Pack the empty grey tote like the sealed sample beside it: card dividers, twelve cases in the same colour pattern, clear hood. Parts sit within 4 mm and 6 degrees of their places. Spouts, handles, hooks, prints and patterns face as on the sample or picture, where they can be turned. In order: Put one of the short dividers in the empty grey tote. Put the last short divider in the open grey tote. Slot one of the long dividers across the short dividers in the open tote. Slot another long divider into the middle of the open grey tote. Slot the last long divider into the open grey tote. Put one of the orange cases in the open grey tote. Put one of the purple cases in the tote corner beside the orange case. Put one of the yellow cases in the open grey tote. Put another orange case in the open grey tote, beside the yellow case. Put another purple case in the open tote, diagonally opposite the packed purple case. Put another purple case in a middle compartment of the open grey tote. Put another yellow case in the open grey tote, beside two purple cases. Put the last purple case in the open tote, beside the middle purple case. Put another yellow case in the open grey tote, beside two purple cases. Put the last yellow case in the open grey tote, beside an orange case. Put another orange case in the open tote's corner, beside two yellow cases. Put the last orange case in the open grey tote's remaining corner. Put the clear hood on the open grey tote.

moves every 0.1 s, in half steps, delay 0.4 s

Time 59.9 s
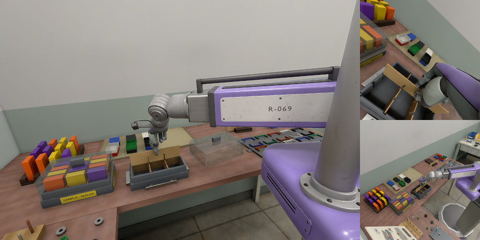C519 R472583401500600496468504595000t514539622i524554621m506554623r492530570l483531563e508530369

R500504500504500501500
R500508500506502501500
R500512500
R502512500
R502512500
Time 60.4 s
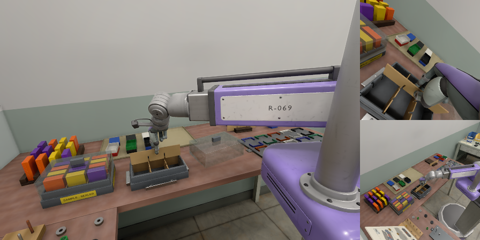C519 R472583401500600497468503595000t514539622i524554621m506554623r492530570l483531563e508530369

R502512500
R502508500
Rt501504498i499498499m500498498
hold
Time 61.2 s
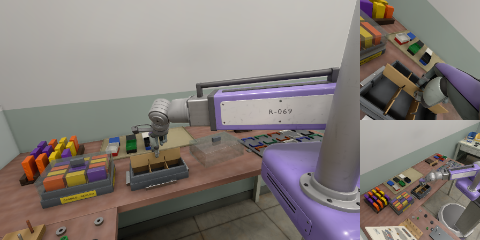C519 R472587401500600498469502595000t514539622i524554621m506554622r492530570l483531563e508533368

R501532496506500501500r500499496l501500497
R500536498r500499496l501500496
R502536500i499496499r500500496l501500497
R502532500r500500496
R502526500
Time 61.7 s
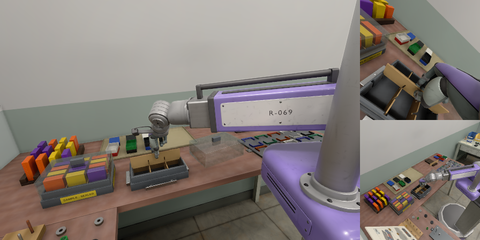C519 R472589401499600501469499595000t515540622i523553621m506553622r492530569l483531561e508536366

R502520500t501507498i499496499m500495498
R502512500t500502499i500498499m500498499r500500501
R502508500t500499500i500500499m500501500l500500501
Ri500501500
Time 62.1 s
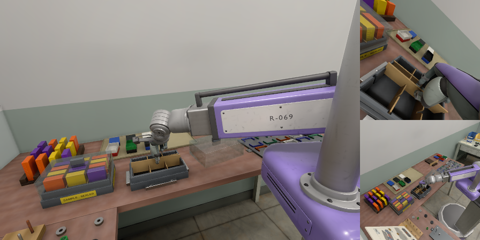C519 R472595400499600501469498595000t514540621i523554621m506554622r492529565l483531557e508542366

Ri500501500m500501500
Rt500499500i500502500m500501500
Rt500497500i500503501m500503500
Rt500496500i500503501m500503500
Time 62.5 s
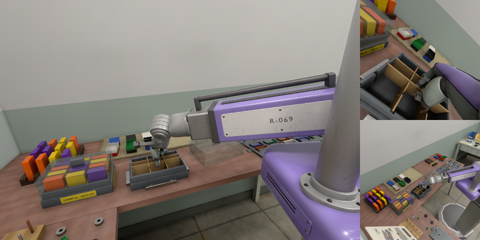C519 R472598400499600501469498595001t514538622i524554621m506554622r492529566l483531558e508543366

R502484500m500504500r500500501l500500501
R502462500t500499500
R510442512i500501500r500500503l500500503
R521432530t501500500i500502500m500502500r499501507l500500505
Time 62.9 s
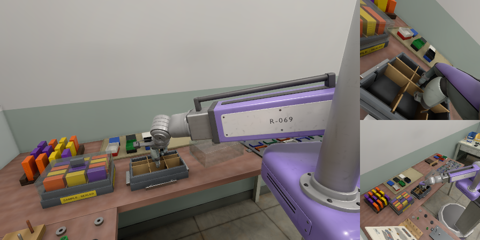C519 R472598400499600501469498595005t514536622i524557622m506556622r492529566l482531558e508543366

R536442556500502500500t501499500l501499506
R552462581i500502500r499502507l500501508
R563480597500502500500m501501501r500501503l500502507
R570490607500502500500r500501503l500502504
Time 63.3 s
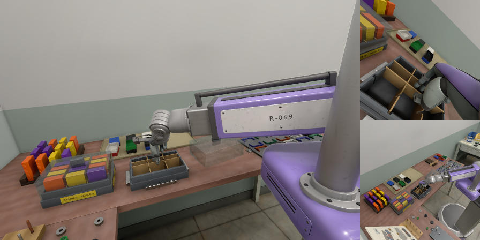C519 R473589403499600501469498595010t514534622i524559622m506560622r492529569l482531561e509536368

R568492604500504500500r500500502l500501502
R570494603l500501502
R573494601
R577496600502502500500
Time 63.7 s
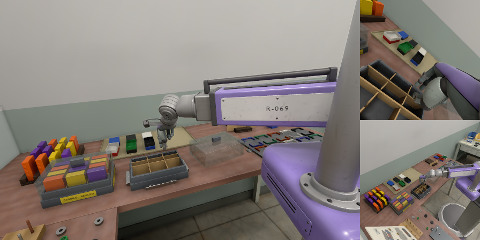C519 R484584420499600501470499595013t515534622i524561622m506562623r492531576l482532569e518532382

R580496596500504500500
R582498593
R585498591
R589500588502502498500
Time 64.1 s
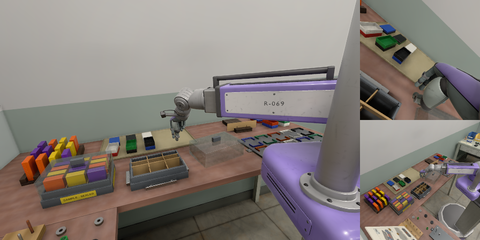C519 R495583437499600500471499596013t515534622i524561622m507562623r491531578l482533570e529531397

R594500583502504498500
R597502577
R601502572500504500500
R603500570
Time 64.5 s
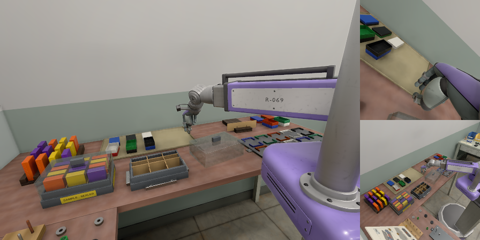C519 R511583455499600500473500596013t515534622i524561622m507562623r491531578l482533570e541531412

R603500568500504498500
R606500567
R608502565
R609500561500502500500
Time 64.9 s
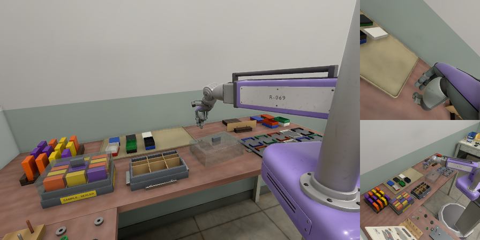C519 R532584471499600500475500597013t515534622i524561622m507562623r491531578l482533570e555531424

R609500557500504500500
R612500554
R615502550
R616502546500502498500
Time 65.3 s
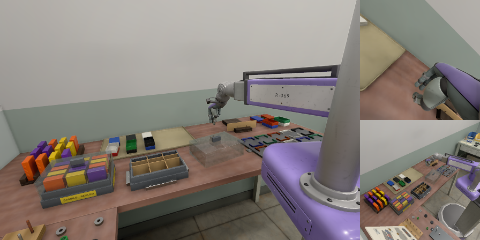C519 R549584483500600500476500597013t515534622i524561622m507562623r491531578l482533570e571532435

R614502544500504498500
R610502541
R595508536
R576518528
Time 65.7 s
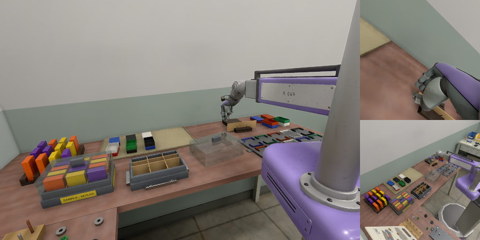C519 R570585493499600499478501597013t515534622i524561622m507562623r491531578l482533570e588532444

R550520517
R525512507
hold
R500498498
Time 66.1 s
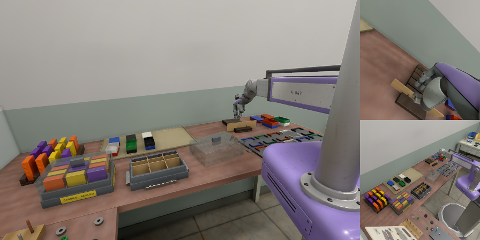C519 R590586501500600499479501598013t515534622i524561622m507562623r491531578l482533570e602534450

hold
hold
hold
R501498496
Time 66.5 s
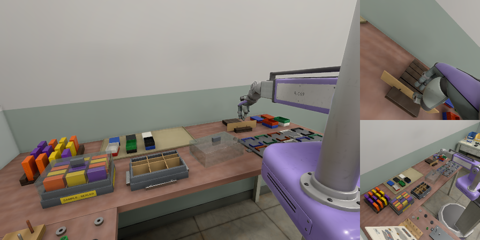C519 R594588503500600499479501598013t515534622i524561622m507562623r491531578l482533570e604535452

hold
hold
R500498498
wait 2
R502510498502502500500
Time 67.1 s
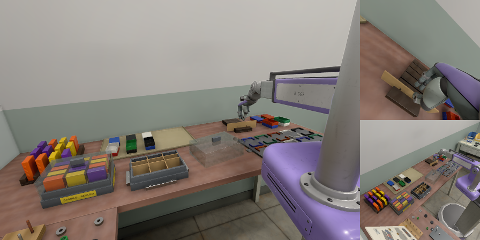C519 R594588502500600499479501598013t515534622i524561622m507562623r491531578l482533570e604535451

R502522500
R502532500
R502532500t500501501i500502501m500498500
R502526498t500504500i500499500m500494500
R502518498t500505500
Rt500505500i500497500m500494500
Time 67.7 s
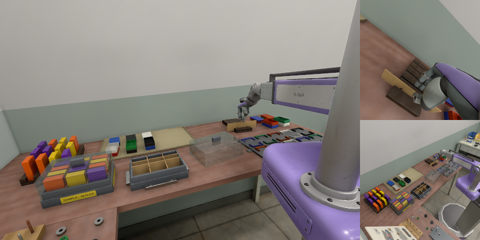C519 R594592503500600500480500598013t515534622i524561622m507562623r491531578l482533570e604538451

Rt500504500m500494500
Rt500504500
Rt500500499i500497499m499499499
Ri500496499
